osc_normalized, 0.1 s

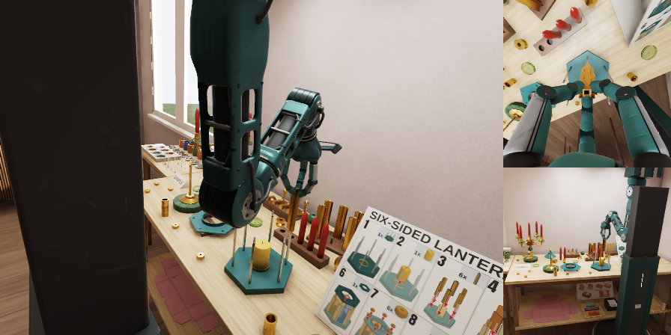R 383 93 267, 2 -1 -100, -87 -49 -2, 8, tips 0 -14 152, 12 7 152, -8 5 151. Base. Camera -136 -326 544, 61 73 -33, 78 -61 9

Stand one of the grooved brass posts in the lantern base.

[-0.002, 0.001, -0.077, 0.000, 0.000, 0.000, 0.84, 0.000, 0.000, 0.000, 0.000, 0.000, 0.000, 0.000, 0.000, 0.000, 0.000, 0.000, 0.000]
